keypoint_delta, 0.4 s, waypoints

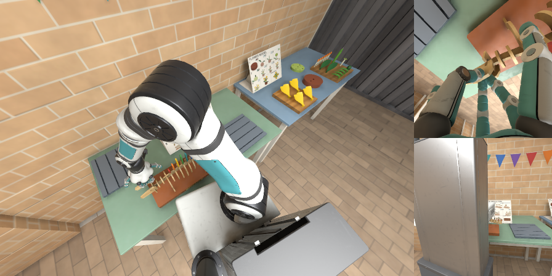R -301 737 245, -7 100 -3, 59 2 -81, 3, tips 0 -10 146, 89 -29 145, 6 7 148, -6 7 147, -89 -29 145. Base. Camera 913, 0 83 56, 100 0 0

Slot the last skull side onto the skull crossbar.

R500512500502499497497499504t501513492i500500500m489489491r510485489l500500500
